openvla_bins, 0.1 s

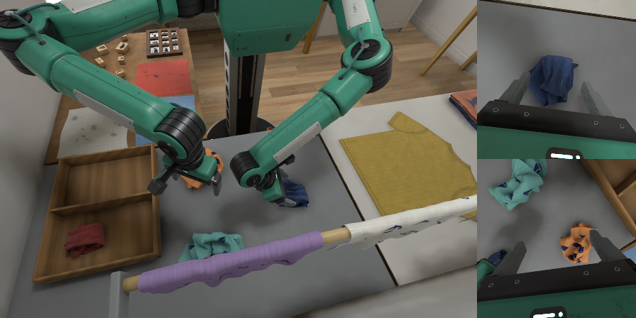R -109 62 577, -3 52 85, -93 -32 17, 107. L 156 95 702, 65 33 69, 12 85 -52, 87. Base. Camera 719, 3 -52 -85

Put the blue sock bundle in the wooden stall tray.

128 128 128 128 128 128 249 129 123 120 127 118 136 201 128 128 128
